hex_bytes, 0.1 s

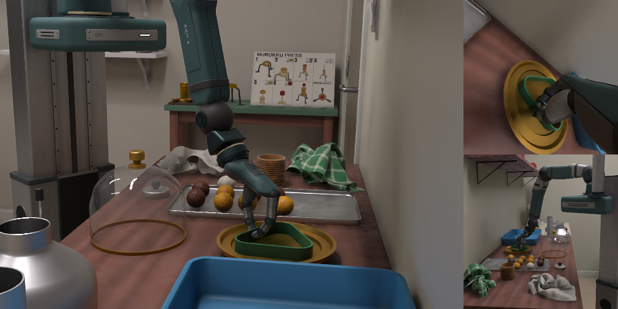R 53 382 1042, -8 99 -12, 82 0 -57, 0, tips 16 39 124, 21 53 125, 5 51 125. Camera 419, 0 22 98, 100 -1 0

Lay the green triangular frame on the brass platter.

7E37F78087DD77F765FFB800800800800800800800800800
